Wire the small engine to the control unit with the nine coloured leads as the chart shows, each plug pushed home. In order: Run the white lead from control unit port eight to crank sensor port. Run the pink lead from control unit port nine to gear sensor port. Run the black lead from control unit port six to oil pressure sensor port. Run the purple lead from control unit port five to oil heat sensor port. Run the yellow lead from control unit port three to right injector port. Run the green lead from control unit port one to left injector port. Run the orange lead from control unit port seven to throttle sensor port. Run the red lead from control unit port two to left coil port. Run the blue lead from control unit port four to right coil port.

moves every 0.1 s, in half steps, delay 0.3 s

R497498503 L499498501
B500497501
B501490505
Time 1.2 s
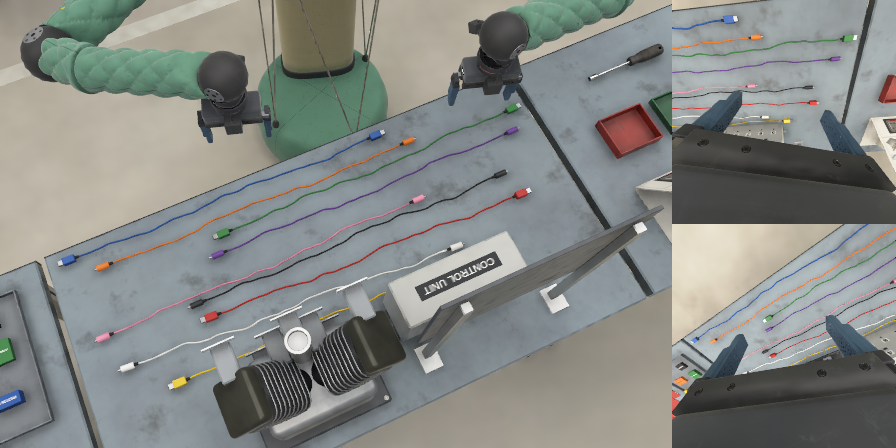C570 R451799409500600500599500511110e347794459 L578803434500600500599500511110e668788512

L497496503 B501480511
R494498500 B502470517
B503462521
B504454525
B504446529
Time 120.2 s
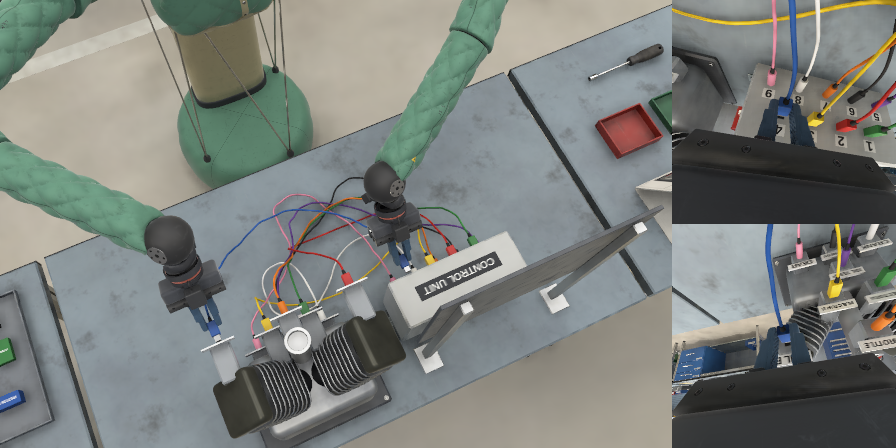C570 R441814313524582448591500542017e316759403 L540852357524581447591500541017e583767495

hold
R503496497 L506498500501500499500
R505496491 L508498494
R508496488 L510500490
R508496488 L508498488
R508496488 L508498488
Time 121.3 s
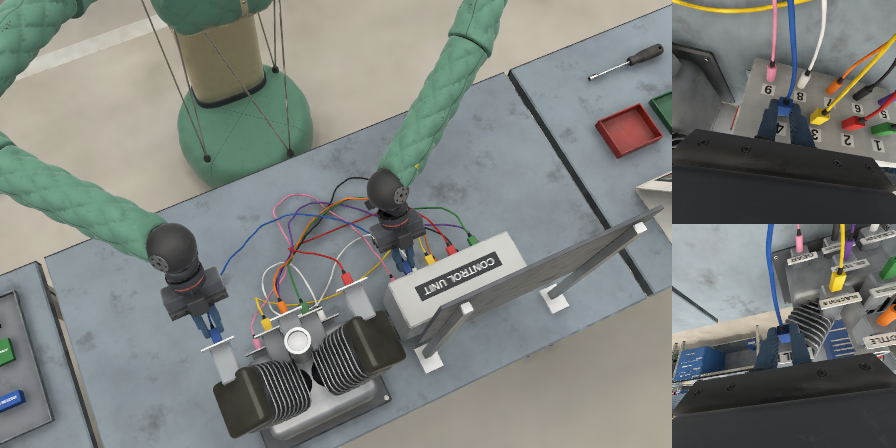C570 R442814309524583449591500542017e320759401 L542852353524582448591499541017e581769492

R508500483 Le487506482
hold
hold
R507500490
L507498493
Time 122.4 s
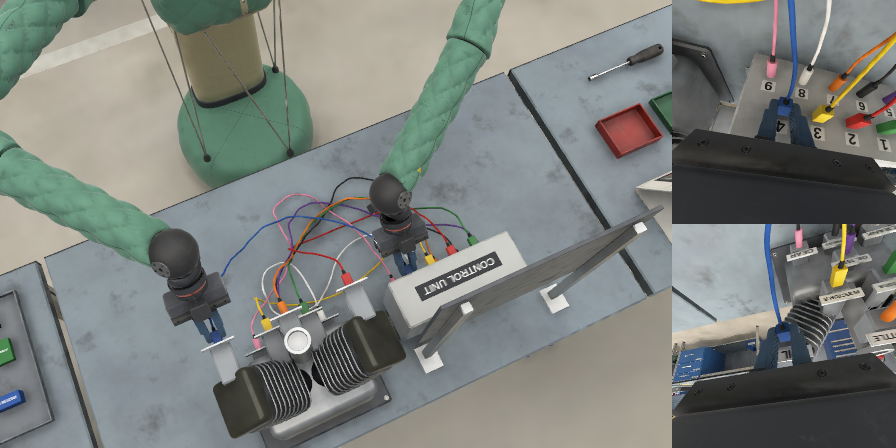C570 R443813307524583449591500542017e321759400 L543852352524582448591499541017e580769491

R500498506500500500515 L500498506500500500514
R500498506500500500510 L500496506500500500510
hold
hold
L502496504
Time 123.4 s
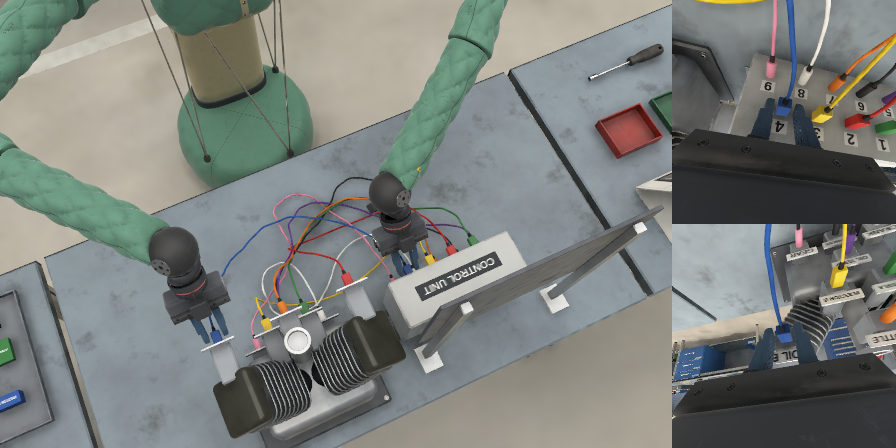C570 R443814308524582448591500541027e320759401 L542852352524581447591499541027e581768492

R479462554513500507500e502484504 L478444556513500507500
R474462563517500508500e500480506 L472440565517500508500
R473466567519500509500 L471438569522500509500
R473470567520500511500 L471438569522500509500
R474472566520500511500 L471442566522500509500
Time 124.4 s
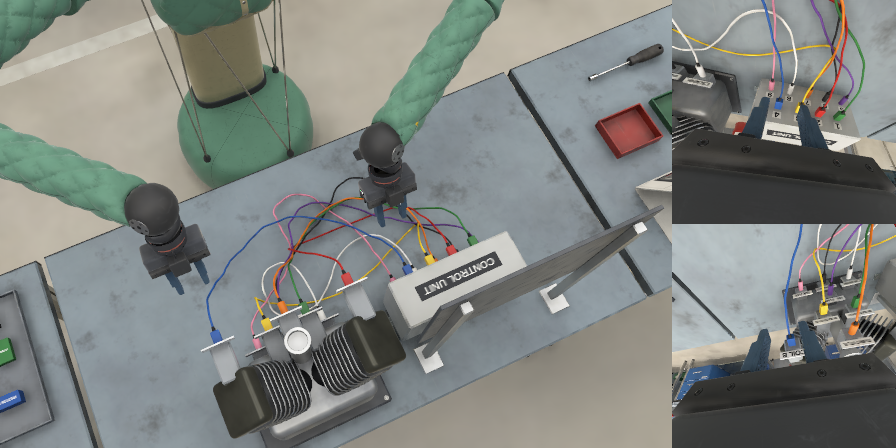C570 R431799333515594468591500541043e309751408 L531827378515593467591500541040e585752505

R500494506
hold
hold
hold
hold
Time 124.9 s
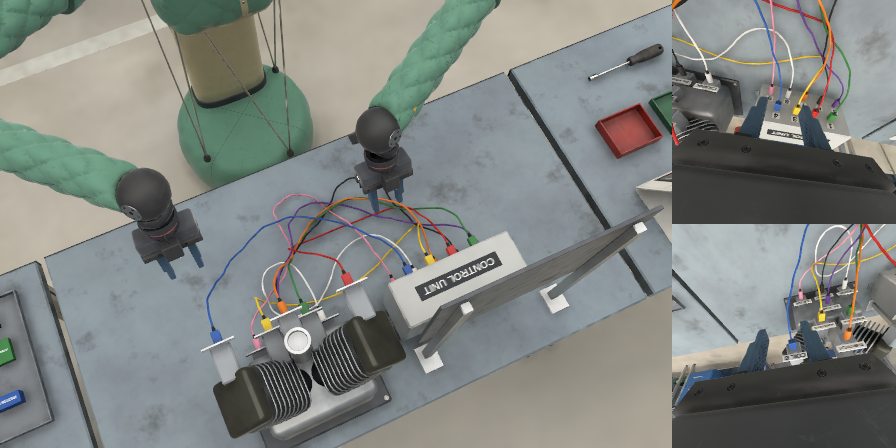C570 R430797336515594469591499541045e307751409 L529824381514594468591500541045e585751506

hold
hold
hold
hold
hold
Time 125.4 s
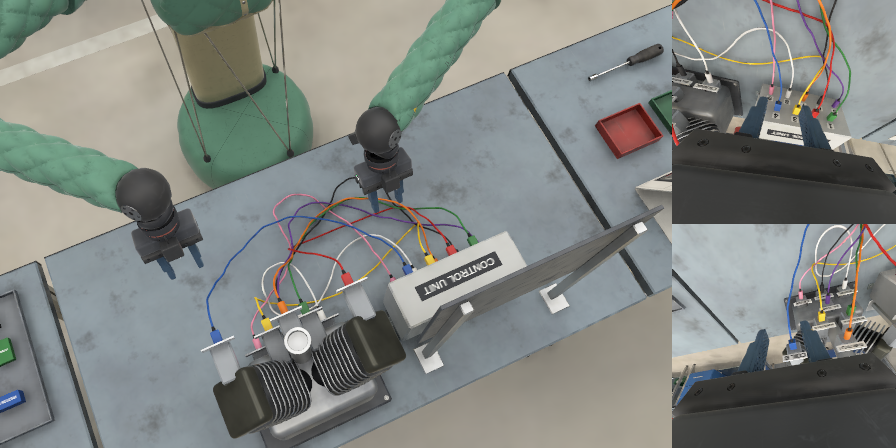C570 R430797336515594469591499541045e307751409 L529824381514594468591500541045e585751507

L502496504
hold
hold
hold
hold
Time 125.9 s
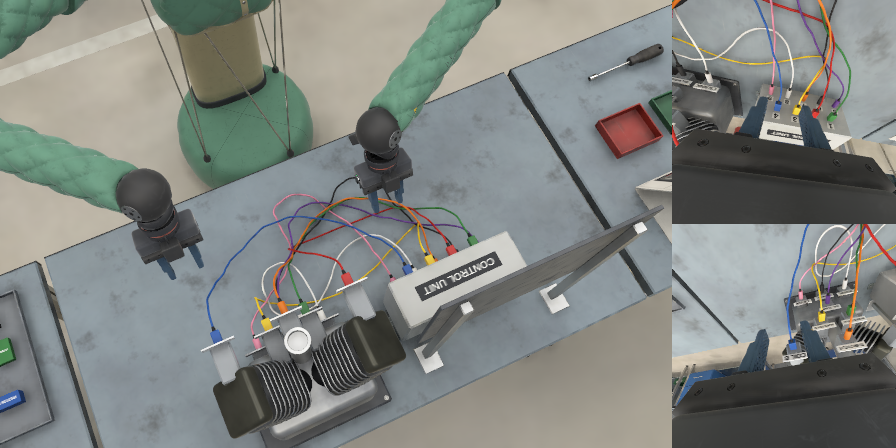C570 R430797336515594469591499541045e307751409 L529824381514594468591500541045e585751507

hold
hold
hold
hold
hold
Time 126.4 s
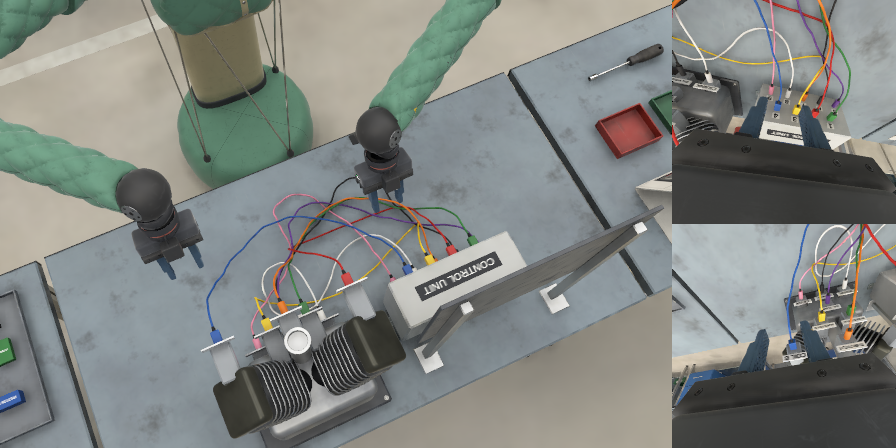C570 R430797336515594469591499541045e307751409 L529824381514594468591500541045e585751507

done
